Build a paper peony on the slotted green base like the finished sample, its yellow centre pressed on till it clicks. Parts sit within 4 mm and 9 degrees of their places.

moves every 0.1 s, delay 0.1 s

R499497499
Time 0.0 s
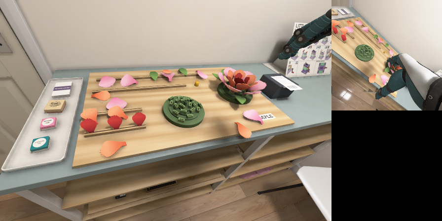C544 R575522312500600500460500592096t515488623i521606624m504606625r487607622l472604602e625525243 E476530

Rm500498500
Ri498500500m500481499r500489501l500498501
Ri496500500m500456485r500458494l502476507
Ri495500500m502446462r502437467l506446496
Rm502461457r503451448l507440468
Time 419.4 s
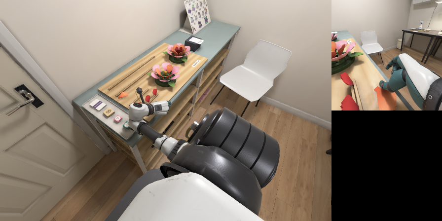C553 R499664386515575564598479501025t516520624i515576625m506544574r490540566l478539559e517629295 E447553

R489499496
R489499496t498497500
R489499495t498496500
R489499495
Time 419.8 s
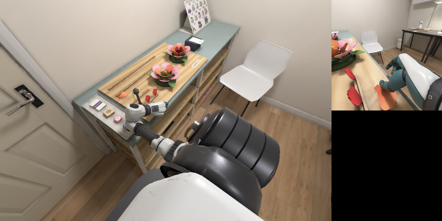C553 R495664385515575564598479501025t516520624i515576625m506544574r490540566l478539559e514629294 E447553

R489499495
R489499496t497496500
R489499496t497495500
R489499495
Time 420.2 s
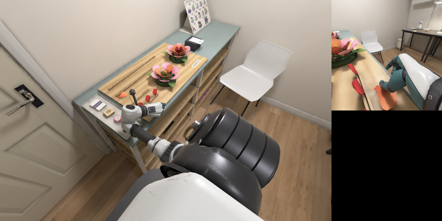C553 R490664383515575564598479501025t516520624i515576625m506544574r490540566l478539559e510628293 E447553

R490498495
R492494495500500502500t497495501
R494489495500500504500
R489489490500500509500t499500500
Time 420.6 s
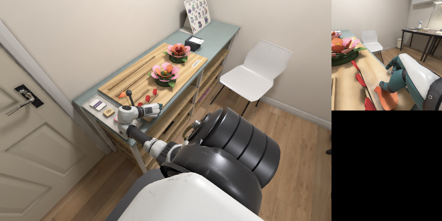C553 R487662381514575564598481501030t514515625i515576625m506544574r490540566l478539559e509628292 E447553

R483492486500500513500t501503500
R482496485501500513500t502503500
R485497487501500511500
R491498492500500506500t501501500
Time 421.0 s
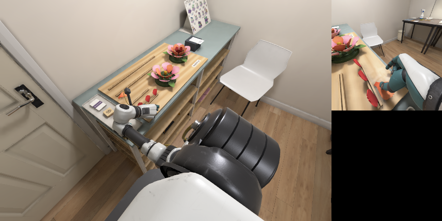C553 R480660377502576565600497501028t514517625i515576625m506544574r490540566l478539559e507629287 E447553

hold
hold
hold
hold
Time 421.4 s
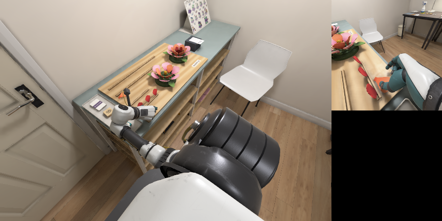C553 R479660375499577564600501501027t515518625i515576625m506544574r490540566l478539559e507629287 E447553

R502484494501504500500
R502474491501509499500
R493483493500512500500
R485501498499513500500
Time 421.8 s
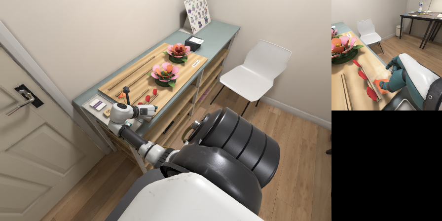C553 R479654374504576565600500493027t515518625i515576625m506544574r490540566l478539559e503628288 E447553

R487514500
R494518500500503500500
R500513499
hold
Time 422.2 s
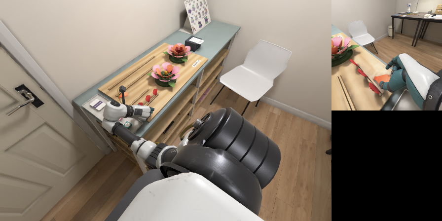C553 R476660374511577563599500483027t515518625i515576625m506544574r490540566l478539559e499626290 E447553

hold
hold
hold
R499500498
R499502498
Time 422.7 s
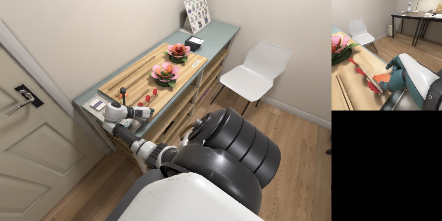C553 R476661374510577564599501483027t515518625i515576625m506544574r490540566l478539559e499626290 E447553

R499505498
R500507498
R500507498
R500506499
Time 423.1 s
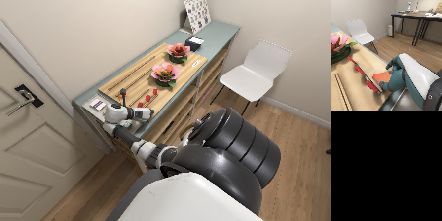C553 R475663373510577564599500483027t515518625i515576625m506544574r490540566l478539559e499626290 E447553

hold
hold
R500500499
Rt499506500i500495500
hold
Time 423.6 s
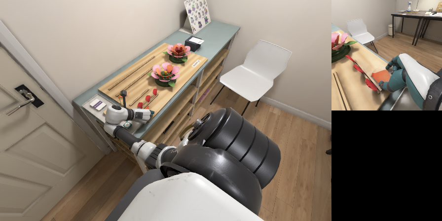C553 R475665373510576564599501483027t516518625i515575625m506544574r490540566l478539559e499626290 E447553

Ri500495500
Rt499507499i500495500
Ri500495500
Rt498507499i499495500
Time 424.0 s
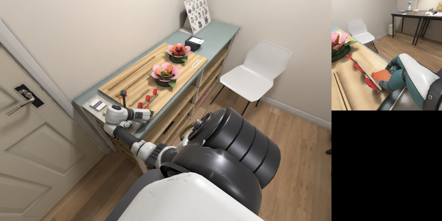C553 R475665373510576564599501484019t517522625i515569625m506544574r490540566l478539559e499626290 E447553

Ri500495500
Rt499499500i500495500
R500498499i501494500
Ri501494500
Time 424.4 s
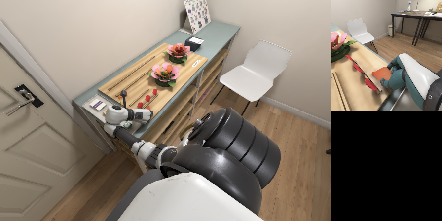C553 R475665373510577563599501483013t515525624i515563626m506544574r490540566l478539559e499626290 E447553

Ri501494500
Ri500494500
Ri500494500
Ri501494499
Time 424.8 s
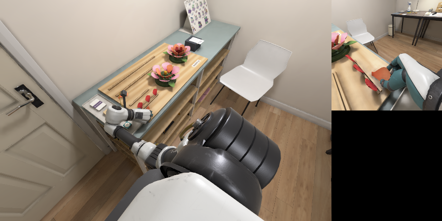C553 R475665373510577563599501483011t515524624i516556626m506544574r490540566l478539559e499626290 E447553

Rt500507499i501494498
Rt500509498i501495497m500500497r500500497l501500498
Rt500509498i501496498
R500498499t500506499i500497499m500500497r500500497l501500497
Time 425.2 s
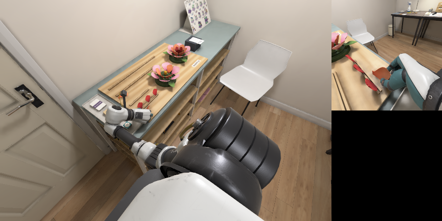C553 R475665373510577563599501483001t516530623i517549623m506544572r490540564l479539558e499626290 E447553

R500497499m500500497r500500497
R500496499i500497499m500500497l500500498
R500495499t500503500i500496499m500500497r500500497l500500498
R500494499t501504499i501496499m500500497l500500498
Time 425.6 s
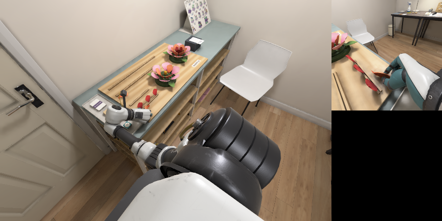C553 R475664373510577563599501483000t515532623i517547623m506544568r491540561l479539555e499626290 E447553

R500493499t501505499i501495499m500500497r500500497l500501498
R500492499t501506499m500500497l500501498
R500492499t501507499i501494498r499501498l500501498
R500493499t501510498i501491496m500501498
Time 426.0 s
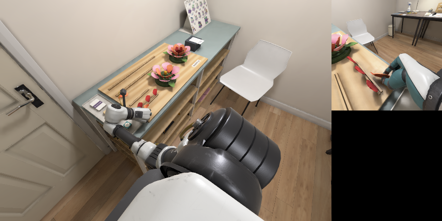C553 R475662373510577563599501483000t515532624i518546624m506544565r491540558l479540553e499626290 E447553

R500493499t501511497r500501499l500501499
R500493498t502511497i502491496r500501499l500501499
R500493498t502511497
Rr500502499
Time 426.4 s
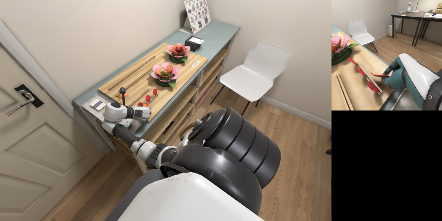C553 R475660373510577563599501483000t515533624i518546624m506545563r490541556l478542551e499626290 E447553

R500497499t502511497i500490495
Ri500489495
R500494499t503512497
R499487499
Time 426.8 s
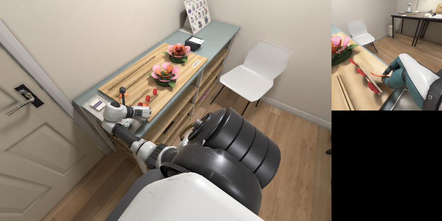C553 R475659373510577563599500483000t515534624i518546624m506545563r490543556l478542551e499626290 E447553

R500479501
R502472504t503512496i501488494
R504467510i501487494
R506463516t504513496
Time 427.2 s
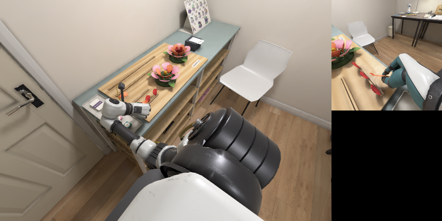C553 R476650375510577563599501483000t515534624i518546624m506545563r490543556l478542551e499626292 E447553

R507465519
R506470517t504514495
R504478511
R502489504t504515495
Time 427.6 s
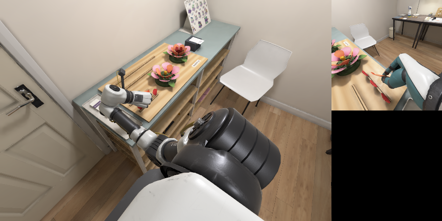C553 R478638382510577563599501483000t515534624i518545624m506545563r490543556l478542551e499623300 E447553

hold
Ri503487494
Rt504516495
Ri503486494
Ri503486493
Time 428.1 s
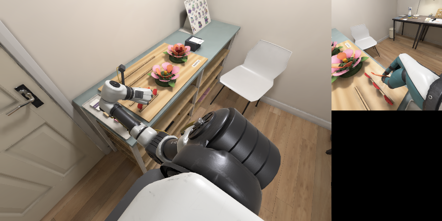C553 R479637383510577563599500483000t515534624i518545624m506545563r490543556l478542551e499623300 E447553

hold
Rt505518494
hold
hold
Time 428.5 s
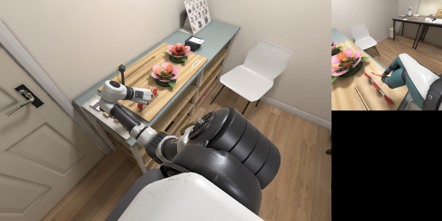C553 R479637383510577563599500483000t515535624i518546624m506545563r490543556l478542551e499623300 E447553

B500499501
B501494508
B502484521
B504472536
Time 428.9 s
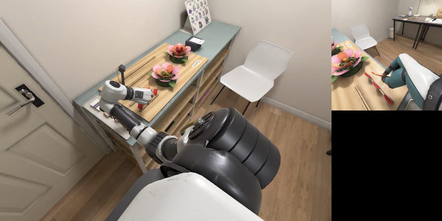C552 R479636383510576564599500483000t515535624i518546624m506545563r490543556l478542551e499623303 E447553

B506462548
B507455557
B508452561
B508452562
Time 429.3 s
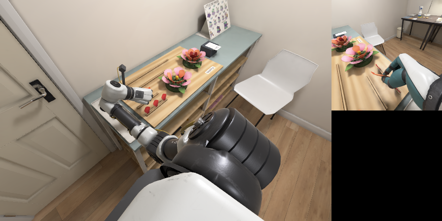C553 R479637383510577564599501483000t515535624i518546624m506545563r490543556l478542551e498623303 E447553

B507455557
R497497496500500500500 B506461550
B505471538
B503481525
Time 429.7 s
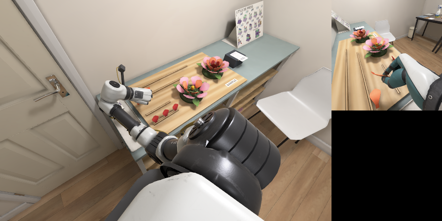C553 R478637382510577563599501483000t515535624i518546624m506545563r490543556l478542551e497623300 E447553

B501492510
hold
hold
hold
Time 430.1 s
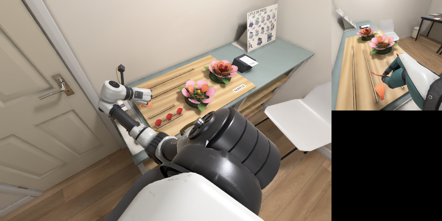C553 R478636382510577563599501483000t515535624i518546624m506545563r490543556l478542551e498623299 E447553

hold
hold
hold
hold
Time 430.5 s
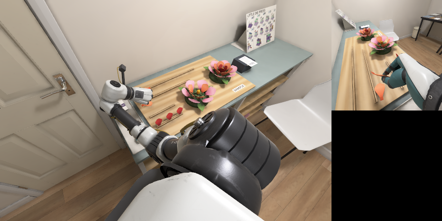C553 R479637383510577563599501483000t515535624i518546624m506545563r490543556l478542551e499623300 E447553

hold
R507499506496492496500t505515495i502488495
R516500515491484493500t505513496i502490496
R524499521486479490500t505512496
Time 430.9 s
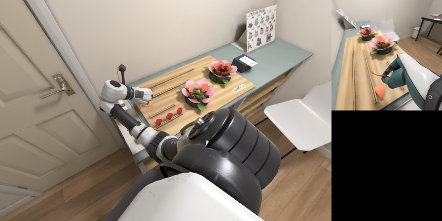C553 R481637385508579561599497490000t516535624i518546624m506545563r490543556l478542551e503623302 E447553

R527497521482478488500t504511497i500491496
R528495520480478487500t503510497
R528493518480478487500
R527492517480478487500i501494498
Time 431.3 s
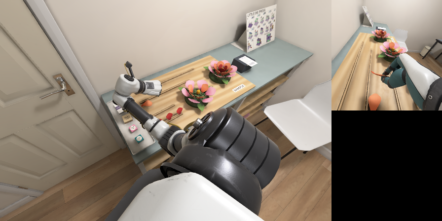C553 R491637392507591541596483523000t516533624i518545623m506545563r490543556l478542551e515622310 E447553

R528491516479478487500i501495498
R528491516479478487500t503511497
R529491515479479487500t503509497
R528491514479479487500
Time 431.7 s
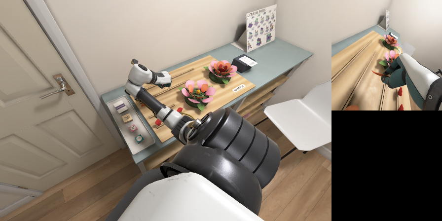C553 R503635399515598516579479557000t516535624i518547624m506545563r490543556l478542551e527617319 E447553

R528491513479479487500
R528491512479478487500
R529491512479478488500
R530491511478478488500
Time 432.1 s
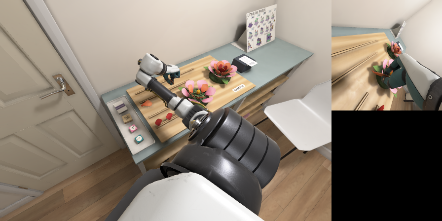C553 R515632404531595494555488583000t516534624i518547624m506545563r490543556l478542551e537610326 E447553

R530491511478478488500
R530492510479478489500
R530493509479478490500
R530494508479478490500
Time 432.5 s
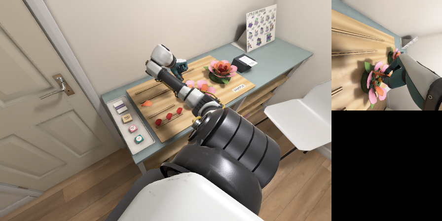C553 R528629408550584478526509596000t516534624i518547624m506545563r490543556l478542551e545602332 E447553

R530497507479477490500
R530504506479477491500
R529511505479477492500
R525523504481478493500
